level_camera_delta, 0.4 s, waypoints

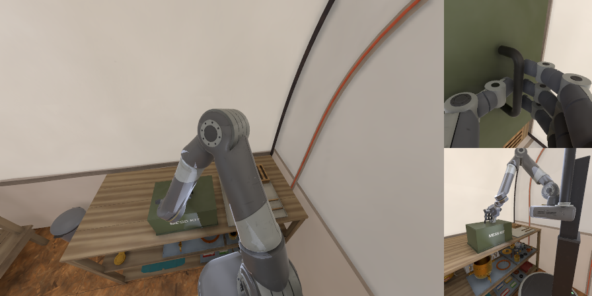R -226 728 485, -12 68 73, -11 -74 67, 6, tips 0 -17 175, 30 12 178, 0 12 178, -30 12 178. Base. Camera 960, 0 64 76, 100 0 0

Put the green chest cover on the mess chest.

R500499499500500500514t500491501i500509500m500508500r500509500 B500500500
